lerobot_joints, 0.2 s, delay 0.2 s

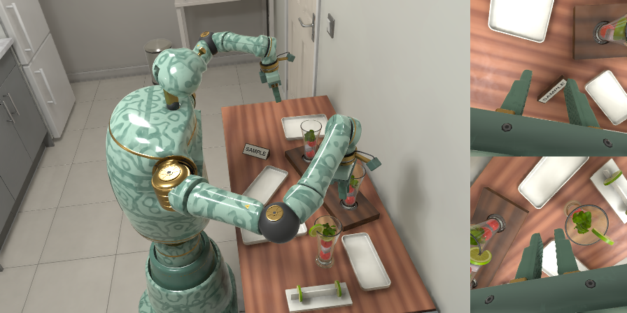R joints 105 43 -76 92 138 -133 -51, 543 -246 253, 10 -4 -99, -51 -86 -1, 17. L joints 123 69 -96 119 133 -113 -93, 448 318 242, 18 0 -98, 0 -100 0, 43. Torso joints 284. Base. Camera 228 -1043 1083, 2 77 -64, 99 -9 -8
{"right_j1.pos": 105.0, "right_j2.pos": 42.6, "right_j3.pos": -76.3, "right_j4.pos": 92.5, "right_j5.pos": 138.1, "right_j6.pos": -133.3, "right_j7.pos": -51.0, "right_grip.pos": 15, "left_j1.pos": 122.5, "left_j2.pos": 68.7, "left_j3.pos": -96.4, "left_j4.pos": 119.4, "left_j5.pos": 133.4, "left_j6.pos": -112.8, "left_j7.pos": -92.8, "left_grip.pos": 39, "t1.pos": 284.4, "forward.pos": 0.0, "left.pos": 0.0, "turn_left.pos": 0.0}

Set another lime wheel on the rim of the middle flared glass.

{"right_j1.pos": 104.6, "right_j2.pos": 51.4, "right_j3.pos": -79.6, "right_j4.pos": 95.6, "right_j5.pos": 137.2, "right_j6.pos": -129.7, "right_j7.pos": -40.3, "right_grip.pos": 15, "left_j1.pos": 122.5, "left_j2.pos": 68.7, "left_j3.pos": -96.4, "left_j4.pos": 119.4, "left_j5.pos": 133.4, "left_j6.pos": -112.8, "left_j7.pos": -92.7, "left_grip.pos": 39, "t1.pos": 284.4, "forward.pos": 0.0, "left.pos": 0.0, "turn_left.pos": 0.0}
